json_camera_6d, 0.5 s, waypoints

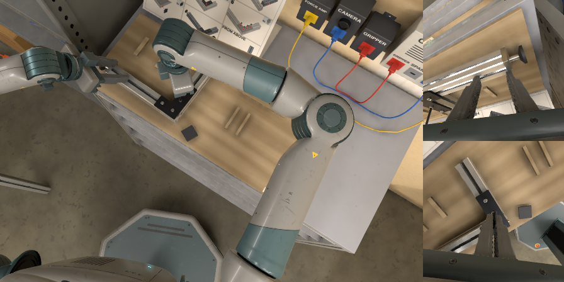R -83 -138 947, -3 24 97, 25 94 -22, 4. L -275 -207 1029, 44 -13 89, -60 -78 18, 50. Base. Camera 1867, 1 -24 -97
{"right": {"position": [-0.083, -0.138, 0.947], "rotation": [0.968, -0.235, 0.090, 0.250, 0.942, -0.223], "gripper": 0.004}, "left": {"position": [-0.275, -0.207, 1.029], "rotation": [-0.671, 0.610, 0.421, -0.595, -0.782, 0.184], "gripper": 0.050}, "base": [0.000, 0.000, 0.000]}

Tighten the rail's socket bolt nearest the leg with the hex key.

{"right": {"position": [-0.086, -0.132, 0.946], "rotation": [0.543, 0.822, -0.170, -0.839, 0.525, -0.142], "gripper": 0.000}, "left": {"position": [-0.274, -0.206, 1.033], "rotation": [-0.673, 0.610, 0.418, -0.595, -0.782, 0.185], "gripper": 0.050}, "base": [0.000, 0.000, 0.000]}
